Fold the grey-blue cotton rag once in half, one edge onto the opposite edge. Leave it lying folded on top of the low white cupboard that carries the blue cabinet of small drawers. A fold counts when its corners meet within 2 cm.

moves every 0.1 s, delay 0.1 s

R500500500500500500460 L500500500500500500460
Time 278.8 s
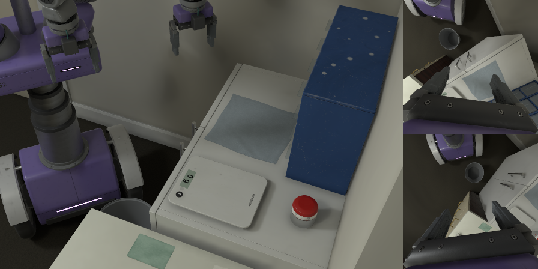C547 R425688479500600500592500539094e358616510 L497700522500600500592500539094e448612572

R506505502502505498460 L505504495502506498460
R517513505506514495460 L512509488504516495460
R528522507510523491500 L520516480507526493500
R537528509513530488500 L527521474509534490460
R540531510514534486460 L531523470510539489460
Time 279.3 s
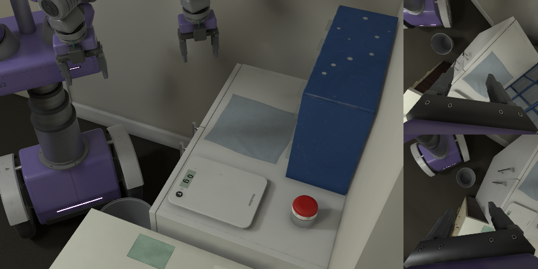C547 R434695482511599509598488514072e361618508 L503705516508599507599491511067e452615566

R542531510514536486463 L531523469510540488467
R542531510514536486500 L531523469509540488500
R542531509515535485500 L531522468509540488500
R542530508515535485500 L531522467510540488500
R542530507514535486500 L531523466510540488500
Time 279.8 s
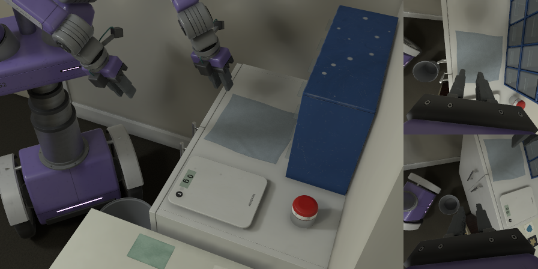C547 R457712487545588517579470447027e368625503 L520717500535593508576476439027e459626550

R542529507514535486500 L530523467510540488500
R542529506514536486500 L530523467509540488500
R541529505514536485500 L529523466509540488500
R540530505514535485500 L529524465509540488500
R538528504514534486500 L527523466509538488500
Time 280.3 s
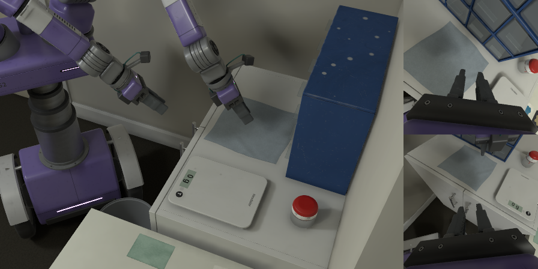C547 R479728490571570499521478405027e378638498 L536730482554583490509483402027e465640539

R536525504513532487500e522548491 L525522470509536489500
R530521504511527489500 L520518475507531491500
R524516504508521491500 L516514481505524493500
R514510501505513494500 L510508488503515495500
L504504495
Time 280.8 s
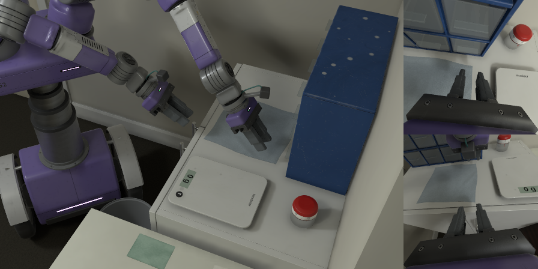C547 R495740492578558475471499404027e389660495 L547740468556577470454499411027e473656536

R501499500500501499500 L501500499
hold
hold
hold
R516509492 L507509496
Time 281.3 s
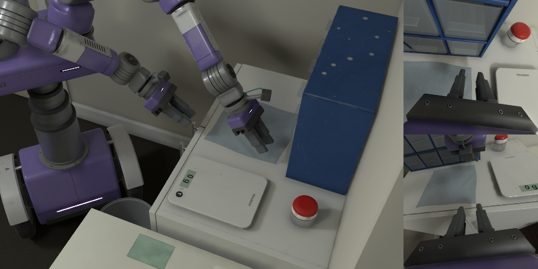C547 R495740492578557474468500405027e390663496 L547740468556577469452500412027e473658537

R531518485 L515517492
R534520484500500501500 L517520492
R527515487 L514514494
R516508493500500499500 L507509497
R507506497 L503508499
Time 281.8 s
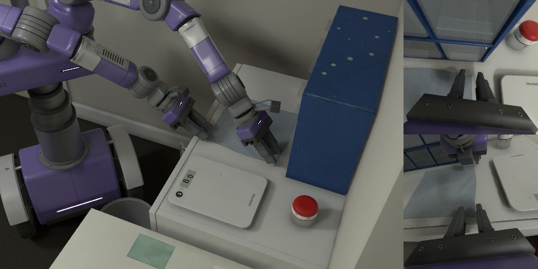C547 R509748486577558474468500405027e398674505 L554748465556577469452500412027e476671534

R502505498
hold
L500500500
R500501500
hold
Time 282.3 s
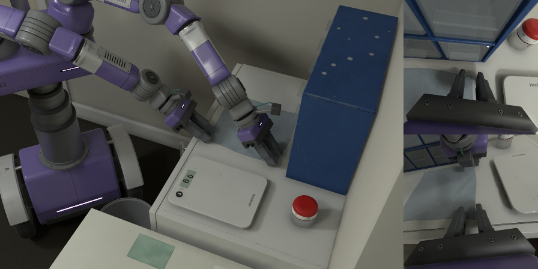C547 R510749485578557474468500405027e400677506 L554750465556577469452500412027e476674534

hold
R500502500
R500503500 L500502500
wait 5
L500502499
hold
hold
hold
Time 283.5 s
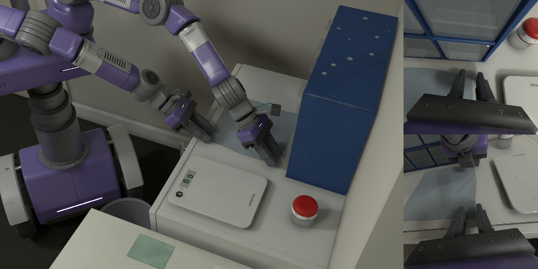C547 R510749485578557474468500405027e400678506 L554750464557576469452500412027e476675534

L500503500
L500504500
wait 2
R500503500500500501497 L500504500500500500497
hold
R500503500500500501496 L500504500500500501496
hold
R500503499500500501497
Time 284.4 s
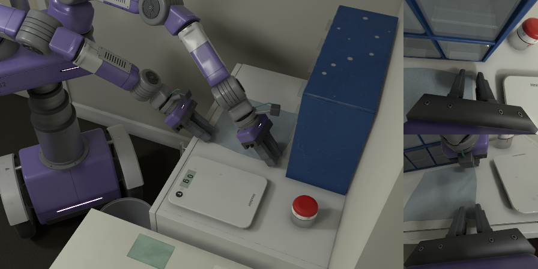C547 R510749486578557474468500405023e400678507 L554750464557576469452500412027e475675534

L500504499500500500497
R500503499500500500497
L500504499500501501497
R500503500500500501497
L500504500500500501497
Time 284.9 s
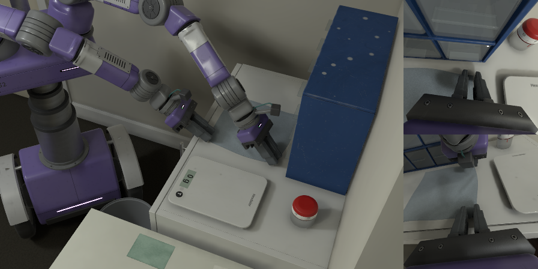C547 R510749486578557474468501405018e400678506 L554750464557576469452500412017e476675534

R500503500500500501497
L499504500501500500497
R499503500500500500497
L500504500500500501497
R500503499500500501497
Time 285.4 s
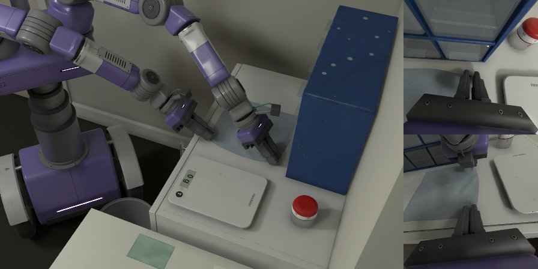C547 R510749486578557474468500405008e400678507 L554750464557576469452501412011e475675533

L499504500500500501497
R500503500
hold
L500504499
hold
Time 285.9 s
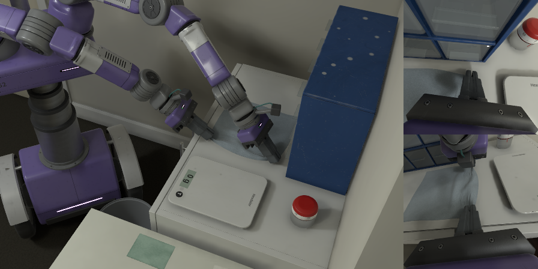C547 R510749485578557474468500405002e400678507 L554750465557576469452500412002e476675534

hold
R498497496 L498497497500500500500
R495490491500501500500 L496489492500500499500
R491482480500503500500 L492481482499499497500
R487478471500505500500 L488476475498499496500
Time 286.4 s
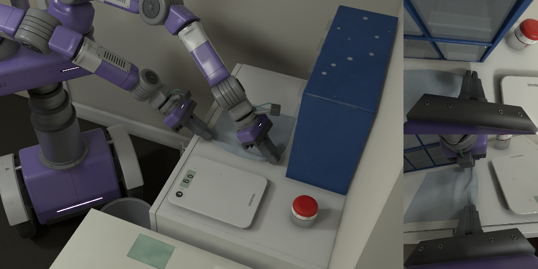C547 R509747484577557473468500405002e399676505 L554748463557576469452500412002e475674533

R485477464500506500500 L486475469497499496500
R484478462500506500500 L487477467497498495500
R486480465500505500500 L486480468497498495500
R487482469500505500500 L487482471498499496500
R490486476500504500500 L491486478499499497500
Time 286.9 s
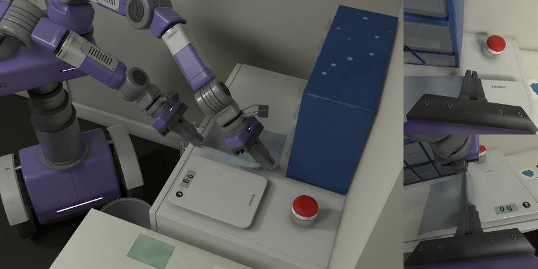C547 R502735466575557466459500409002e394666500 L547736447564570467454500411002e467671524

R494489483500503501500e499491503 L494489484499499498500
R497494491e500494504 L496494491499500499500
Re501498502 L499498497
hold
hold
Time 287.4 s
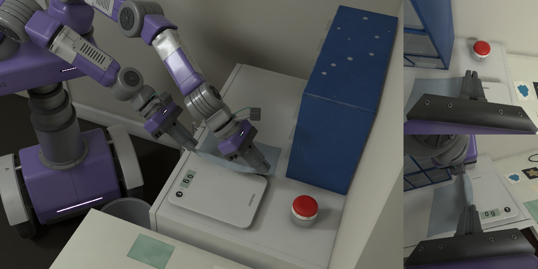C547 R498730458573558463454500411002e393662500 L544731440566567467455500411002e463675519

hold
R500500500
R501498503 L501497503
R503493509500498499500 L504492509
R507489518500496499500 L508489518501500502500
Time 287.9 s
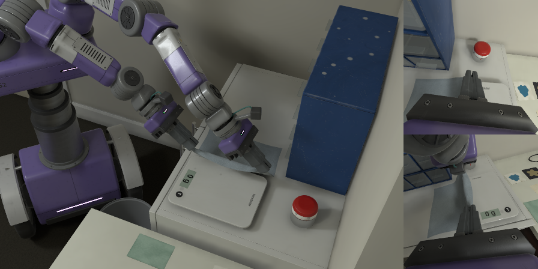C547 R499730459573558463455500411002e393662500 L544730440566567466455500411002e463674519

R511491527500495500500 L511491527502500504500
R514495535500493500500 L514496533502499505500
R515502539500492499500 L516503537502499505500
R515509538500492499500 L516510537503500505500
R515517536500493500500 L515517535503500504500
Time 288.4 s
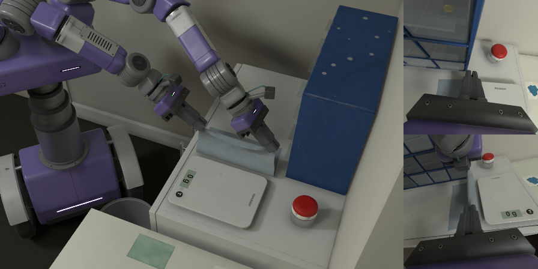C547 R505728476577557472466500406002e394659503 L551728457561573469456500410002e470663529

R514522532500494500500 L513523531502499504500
R510527526500494499500 L511527526502499503500
R507528518500496499500 L508529519501500503500
R505527512500497499500 L505528512
R504523508 L503524507
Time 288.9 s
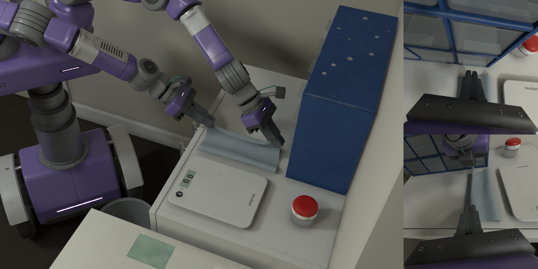C547 R511741490580556480475500403002e398670505 L557741471557577472456500410002e476665537

R501518503 L501518503501500500500
R500511501 L501511501
R500505500
L500501500
hold
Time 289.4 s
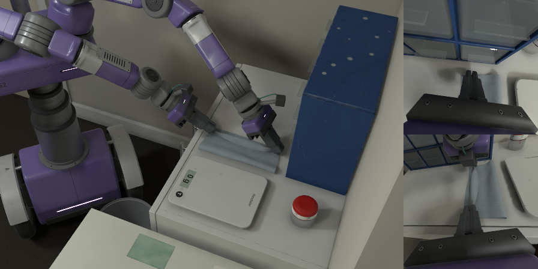C547 R512748491581556480476500403002e399678505 L557748472557578472456500410002e477671537

hold
hold
hold
L500499500
hold
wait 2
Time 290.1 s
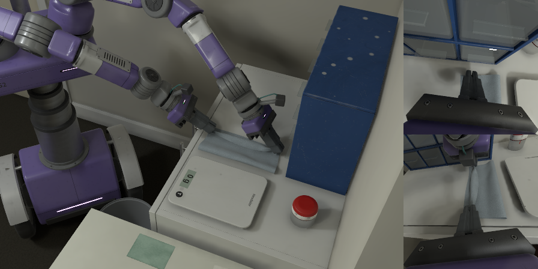C547 R512748491581556480476500403002e399678505 L557748472557578472456500410002e477670537

R500500500500500500526 L500500500500500500526
hold
hold
hold
hold
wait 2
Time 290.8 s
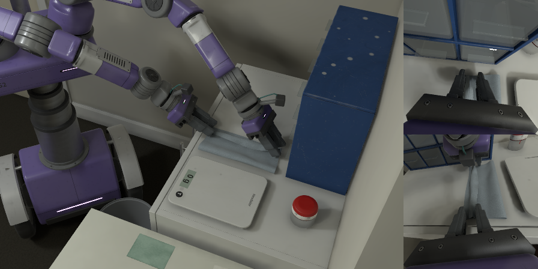C547 R512748491581556480476500403028e399678505 L557748472557578472456500410028e477670537

hold
R501500504 L501500504
R505501511 L505500511
R507501518 L508500518
R508500520 L508501520
R506496516 L506497516
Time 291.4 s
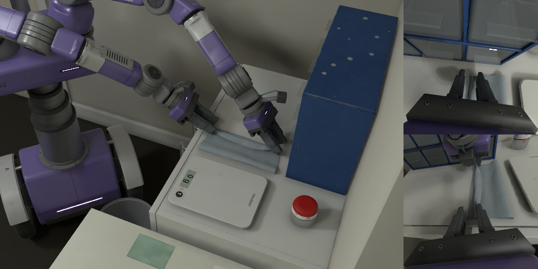C547 R513748495581556480476500403028e400679507 L559748476557578472456500410028e478669540

R502488509 L503486508
R494479501e496476497 L498475504500500500522
R481472496e485465482 L491464504
R468470492500500501522 L484460507e493460514
R458473490 L478461510
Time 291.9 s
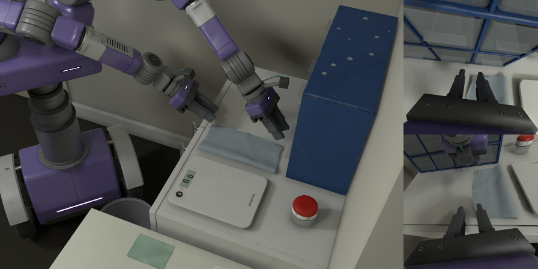C547 R511740499581556480476500403028e399670507 L559739481557577472456500410028e478659545

R457479492500499500500 L477470512
R464486495 L480479512
R477492498 L486489509
R490497499 L493496504500499501500
hold
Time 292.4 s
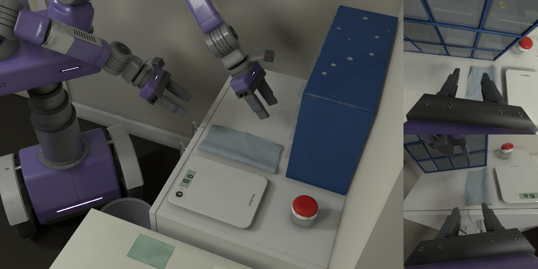C547 R492729496581556481477500403050e384656492 L548724487557577472456500410050e472640551

hold
hold
hold
hold
hold
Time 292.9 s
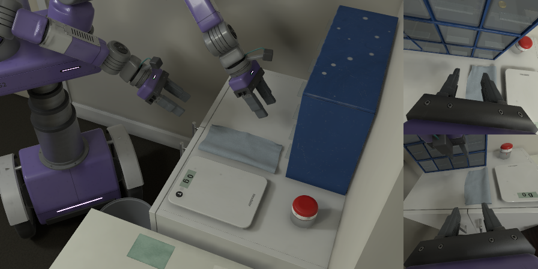C547 R492729495581556481477500403050e384655492 L548724487557578473456500410050e472640551

hold
hold
hold
hold
hold
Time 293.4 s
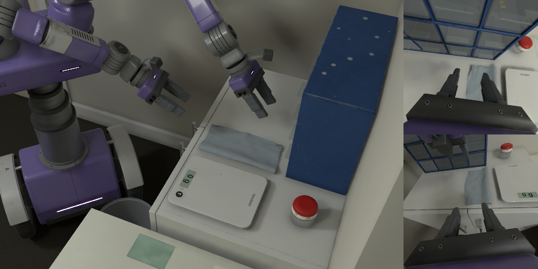C547 R492729495581556481477500403050e384655492 L548724487557578473456500410050e472640551

done
